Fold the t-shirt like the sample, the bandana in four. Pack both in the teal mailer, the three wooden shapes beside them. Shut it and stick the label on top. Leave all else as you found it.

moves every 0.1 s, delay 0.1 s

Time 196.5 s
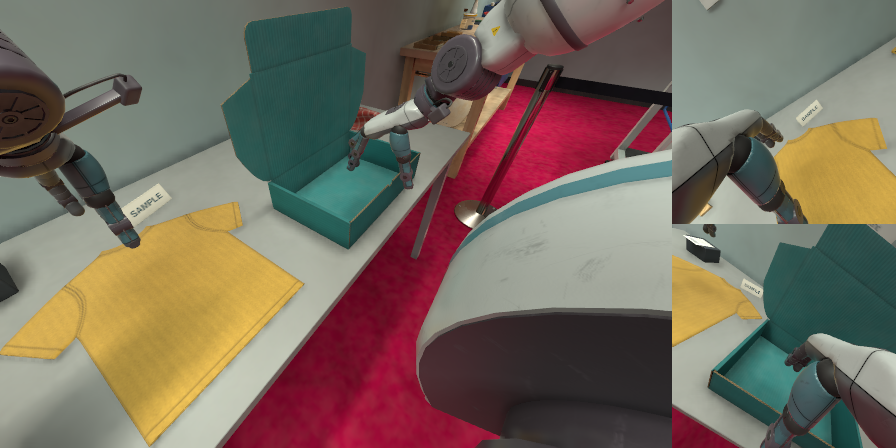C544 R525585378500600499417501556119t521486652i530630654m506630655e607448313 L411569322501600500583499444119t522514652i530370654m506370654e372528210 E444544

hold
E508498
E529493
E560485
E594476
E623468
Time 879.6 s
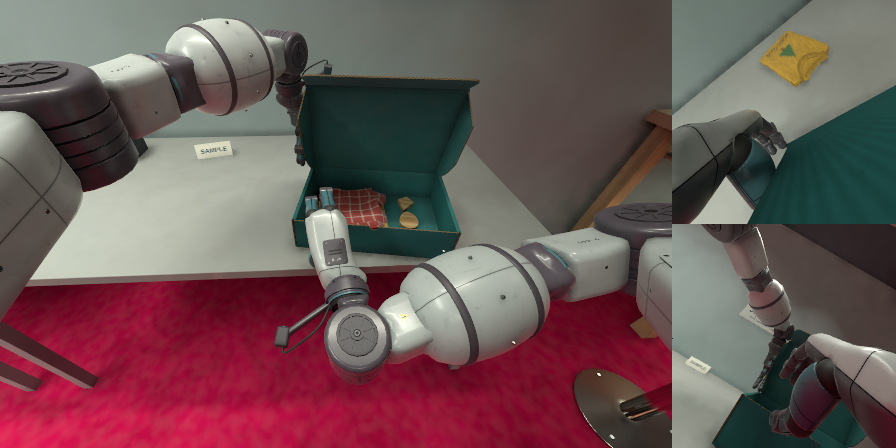C542 R490589346485551585491414550055t521520653i530596654m506596654e613570313 L476589416499585447495447415094t521495653i530373653m506389655e423528321 E495542

L478476504i500510501e501484499
L477474501i500518503
L480482499
L485491500i500508501
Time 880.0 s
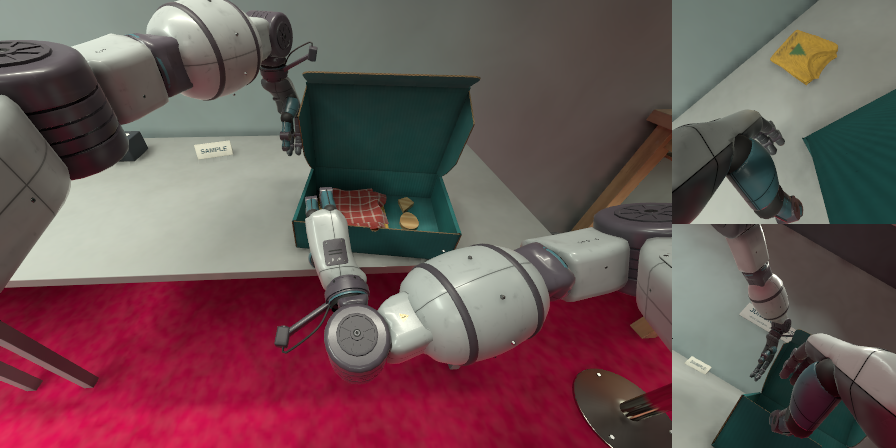C542 R490589346485551585491414550055t521520653i530596654m506596654e613570313 L467580417499584446495446416088t521495653i530386655m506389655e421524320 E495542

R500501502 L492497501
hold
hold
hold
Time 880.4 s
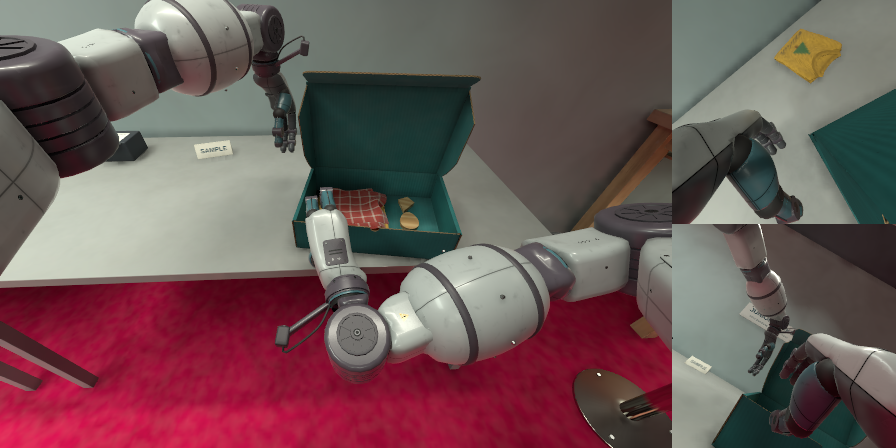C542 R490589346485551585491414550055t521520653i530596654m506596654e613570313 L465579417498584446495446416086t521495653i530388655m506389655e420523319 E495542

R500499500t501500500
R500491501502500500500m500499500e499494503
R500481503503501501500t500501500i500499500m500498500e499490505
R501469505505501501500t500503500m500499500e499486504
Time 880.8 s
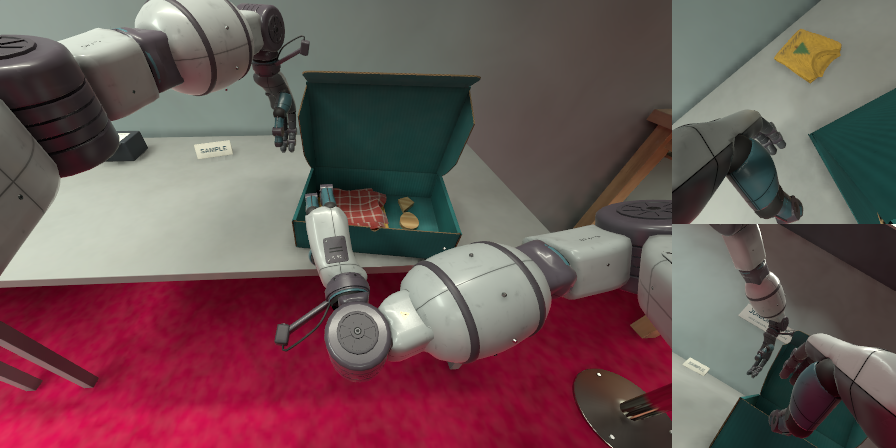C542 R491585346485549586492413548054t521520653i530596654m506595654e613567314 L465579417498584446495446416086t521495653i530388655m506389655e420523320 E495542

R502461508506502501500t500507500i500496500m500498500e500481505
R502457510506502501500t500501500i500498500m500499500e501479505
R502457511505502501500t500503500i500498500m500498500e502480504
R503458512505502501500t500498500m500499500e503479503
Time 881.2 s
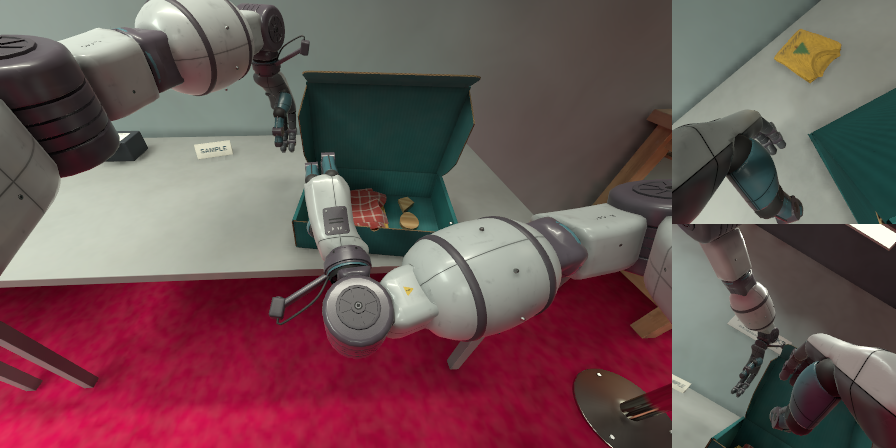C542 R491568350487542590494409541048t521524653i530593654m506593654e613559315 L465579417498584446495446416086t521495653i530388655m506389655e420523320 E495542

R504459513505502501500t500500501m500499500e504476503
R505459515505502500500t500501500i500499500e505477501
R505459516505502500500t500506500i500497500m500498500e506479500
R505461518505502501500t500501500i500501500m501500500e506478500
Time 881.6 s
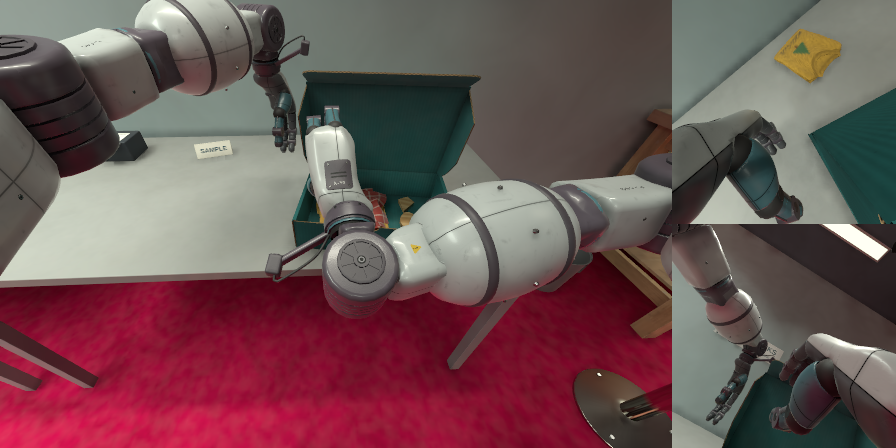C542 R493550357490536593496407535046t521525653i530591654m506592654e615550316 L465579417498584446495446416086t521495653i530388655m506389655e420523320 E495542

R505462521505501501500t500504500i500499500m500499500e506480498
R505465525505501501500t500498500m500499500e506482497
R506467529505502501500i500499500e506485497
R505471532505502500500e505487498
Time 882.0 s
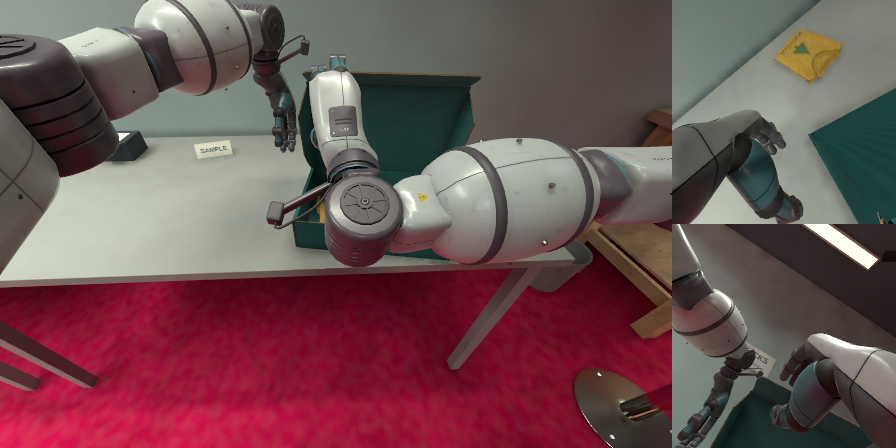C542 R495535367491529595498404529044t521526653i530591654m506591654e617542315 L465579417498584446495446416086t521495653i530388655m506389655e420523320 E495542

R504475534504501500500e504488498
R503482529503501500500e503491499
R503487520e502494499
R501495510502500501500e501499500
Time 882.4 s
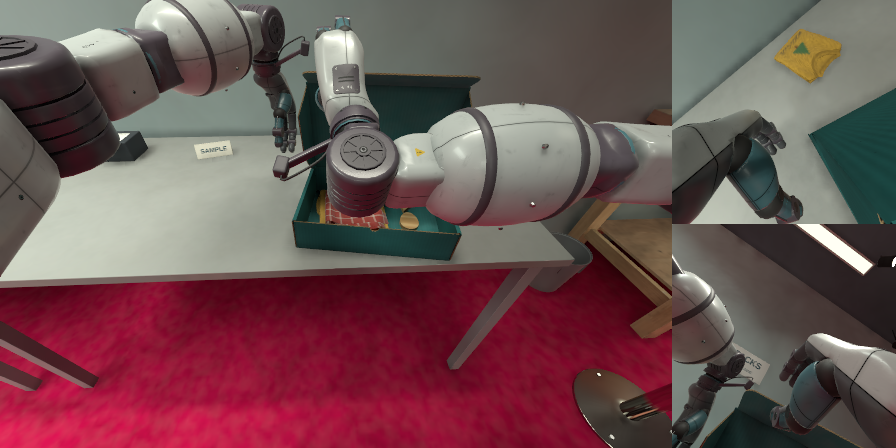C542 R497527379493525597498403525045t521525653i530591654m506591654e618538315 L465579417498584446495446416086t521495653i530388655m506389655e420523320 E495542

hold
R500500500
hold
hold
hold
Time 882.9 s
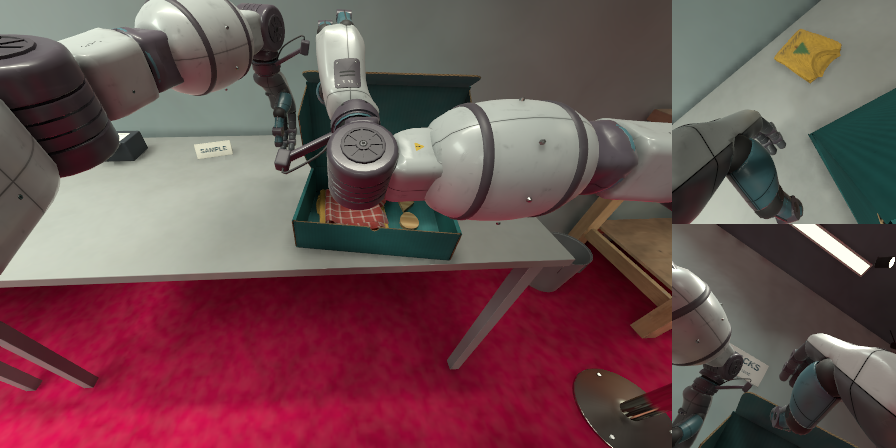C542 R497526380493524597499403524045t521525653i530591654m506591654e618538315 L465579417498584446495446416086t521495653i530388655m506389655e420523320 E495542

R500500499
R500500498
hold
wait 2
R500502504499498499500t500501500i500498500m500499500
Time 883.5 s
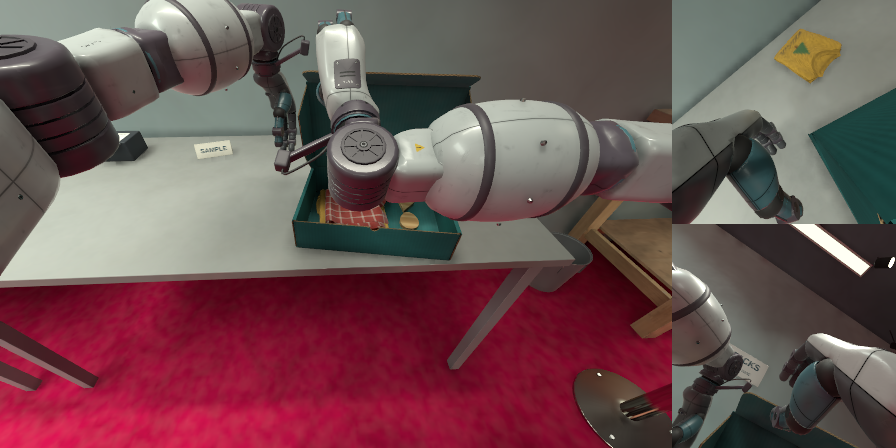C542 R497526379493524597499403524045t521525653i530591654m506591654e618538315 L465579417498584446495446416086t521495653i530388655m506389655e420523320 E495542

R500505507499497499500t500504500i500499500
R501507513t500501500i500500501
R502508517500499500500t500504500i500498500m500496500
R502509520t500504500i500496500m500495500e502502499
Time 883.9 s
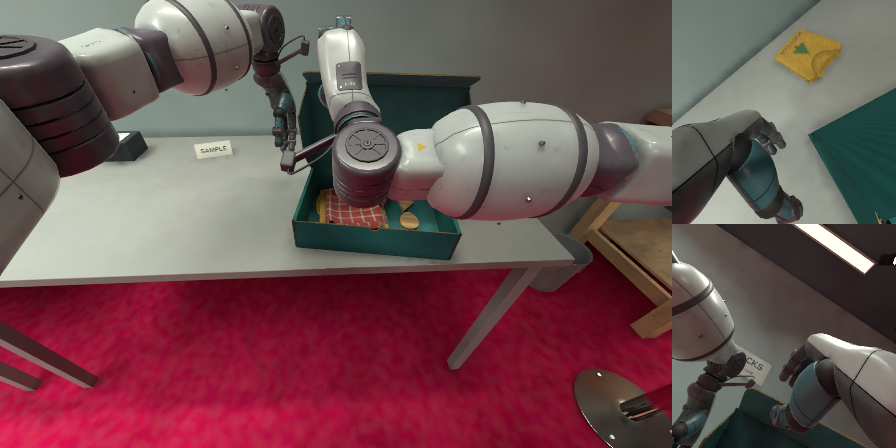C542 R497529384491525596497403525041t521528653i530590655m506589654e619540314 L465579417498584446495446416086t521495653i530388655m506389655e420523320 E495542

R503509520t500506500i500493500m500494500e502501499
R502507518i500491500m500495500e500502500
R502507515t500505500i500495500m500494500e500503500
R501506512t500507500i500495500
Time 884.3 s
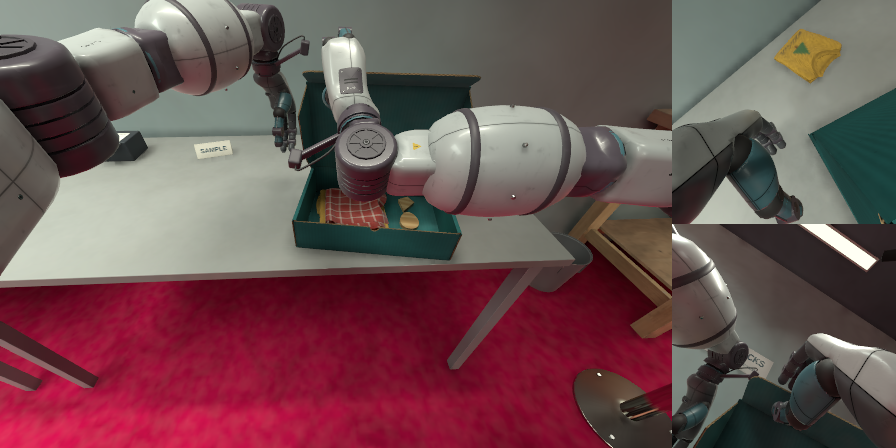C542 R498532391490525596497403525027t522534653i530581655m506582654e619541314 L465579417498584446495446416086t521495653i530388655m506389655e420523320 E495542

R501504510t500504500i500495500m500495500
R501502507t500504500m500495500
R501501503t500504500i500495500m500495500
Ri500495500m500495500
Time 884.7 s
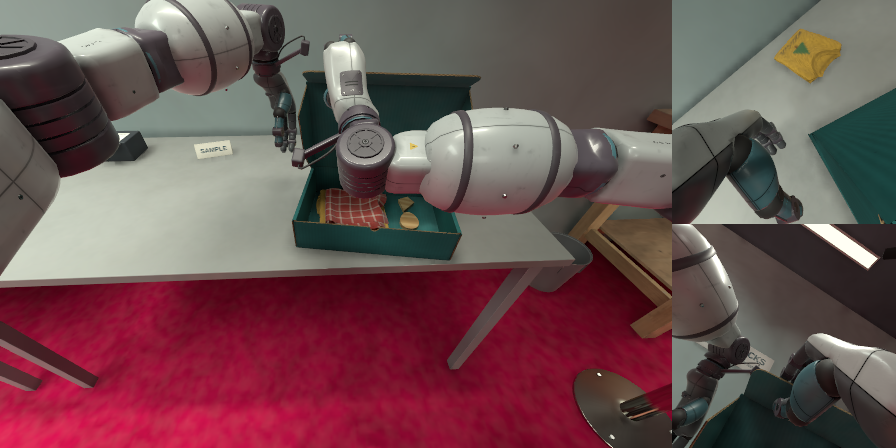C542 R498533394490525596497403525016t522539653i530576655m506576654e619541314 L465579417498584446495446416086t521495653i530388655m506389655e420523320 E495542

R500500500t500504500i500495500m500495500
Rt499504500i500494500m500495500
Rt499505500i500494500m500495500
Rt500505500i500496500m500495500
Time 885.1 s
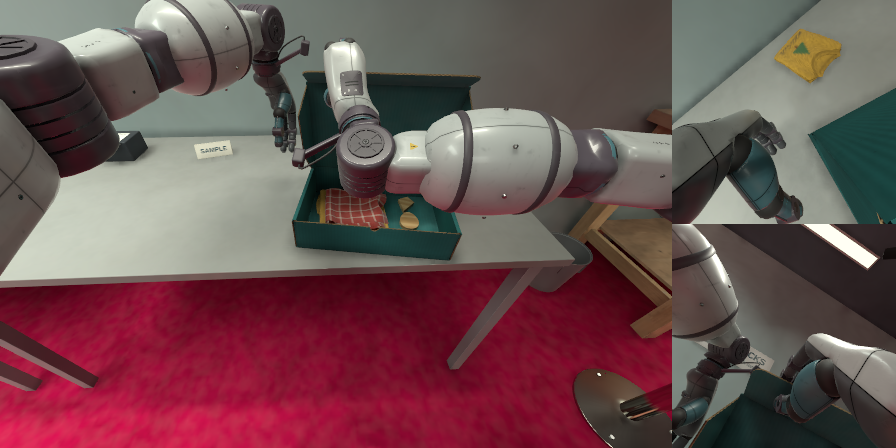C542 R498533395490525596497403525005t521544653i530570655m506570654e619541314 L465579417498584446495446416086t521495653i530388655m506389655e420523320 E495542

Rt500505500i500500499m500495500
Rt500505500m500496500
Rt500504498i500494498m500499499
Rt501511496i499488497m500497498
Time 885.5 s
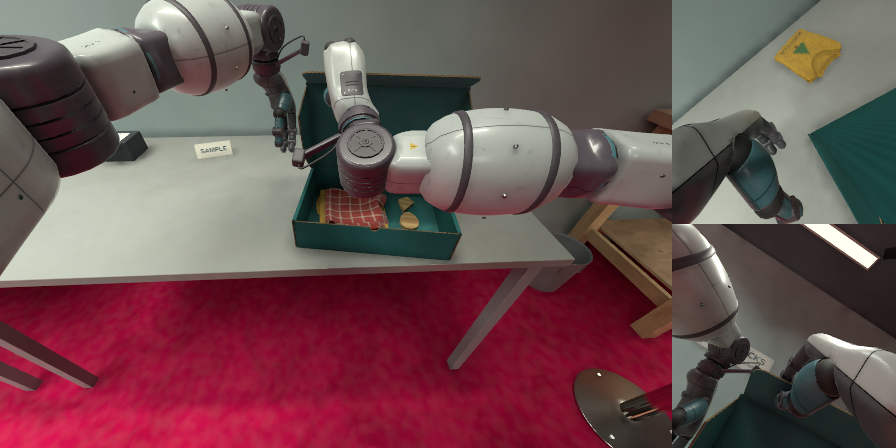C542 R498533394490525596497403525000t521548654i530570654m506567655e619541314 L465579417498584446495446416086t521495653i530388655m506389655e420523320 E495542

Rt502518493i499484495m500494496
R500501500t502520492i499485494m500493496
R500502497501500500500t502521492
R499503493502500500500m501494497
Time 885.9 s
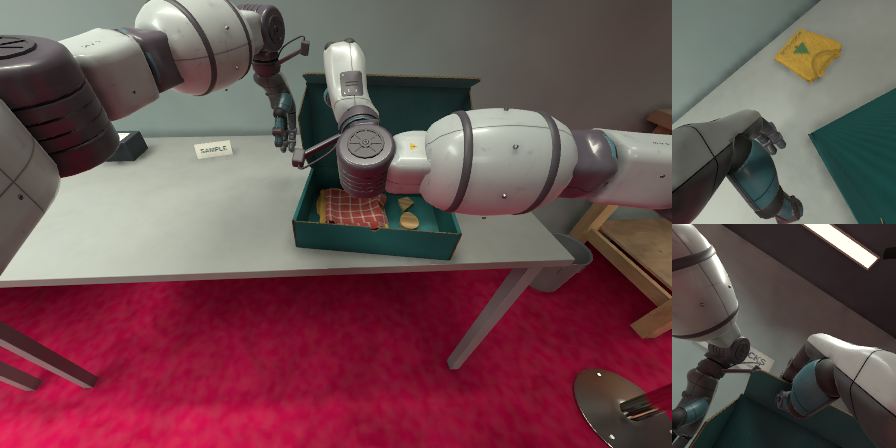C542 R498533394490524596497403524000t521548653i530567654m505566654e619542314 L465579417498584446495446416086t521495653i530388655m506389655e420523320 E495542

R499505489502500500500
R499507487503500500500e499504500
R499509483504500500500e499504500
R498511481504500500500
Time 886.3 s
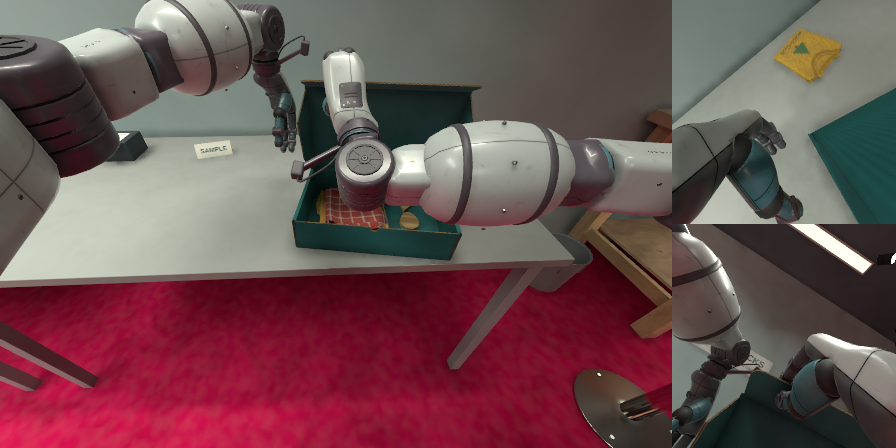C542 R498536389490520597498402520000t521548653i529566654m506566654e619544314 L465579417498584446495446416086t521495653i530388655m506389655e420523320 E495542

R498513480504500500500
R498514480504500500500
R498515480504500500500e498511500
R498515482503500500500e495509501
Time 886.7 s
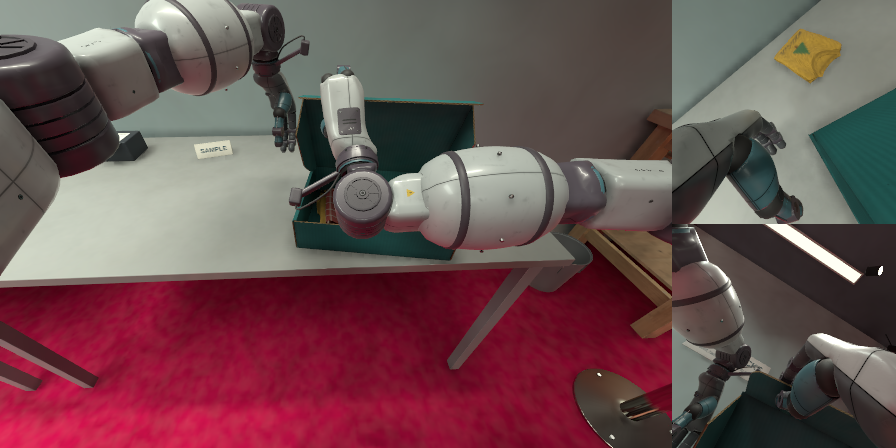C542 R497541380490515598498401514000t521548653i529566654m506566654e619549314 L465579417498584446495446416086t521495653i530388655m506389655e420523320 E495542

R498516482503501501500e496510502
R498517483503500501500
R498516485503500500500
R498514487502500500500
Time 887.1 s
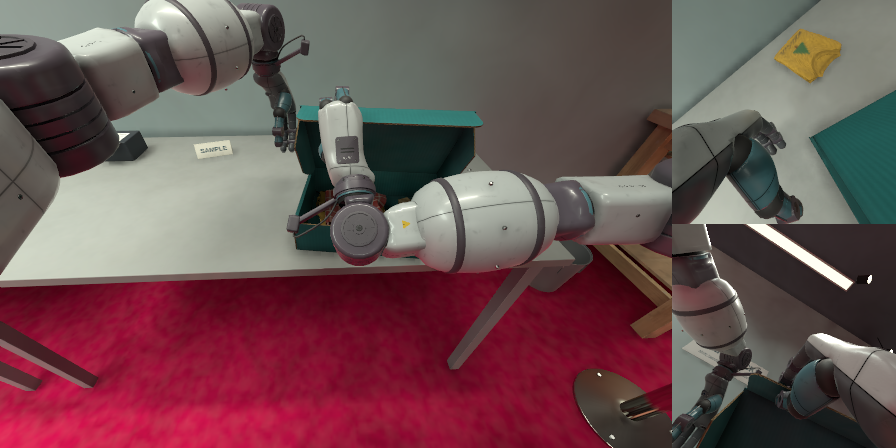C542 R496547373490510599499400510000t521548653i529566654m506567654e618553314 L465579417498584446495446416086t521495653i530388655m506389655e420523320 E495542

R498511490501500500500
R498508494
R499505497
hold
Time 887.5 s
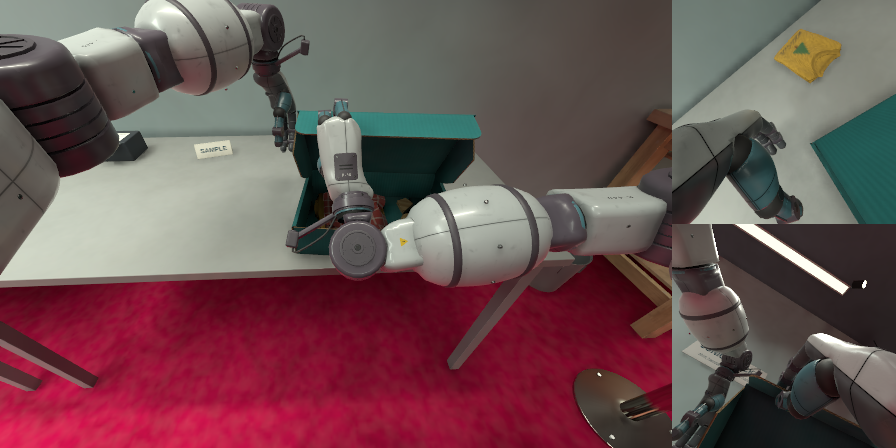C542 R496549370490508599499400508000t521548653i529566654m506568654e617556314 L465579417498584446495446416086t521495653i530388655m506389655e420523320 E495542

hold
Rt503521492i500488495
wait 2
R501500502500499500500
R502496505500497500500
